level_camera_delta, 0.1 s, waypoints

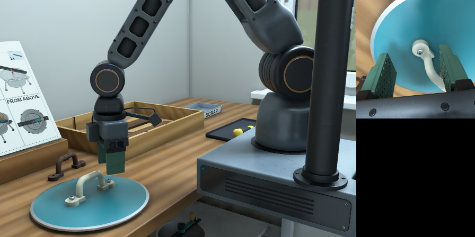R -152 296 762, -3 100 1, 44 2 -90, 59. Base. Camera 368, 0 25 97, 100 1 0

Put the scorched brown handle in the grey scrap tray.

R470490530512425509525 B500500500
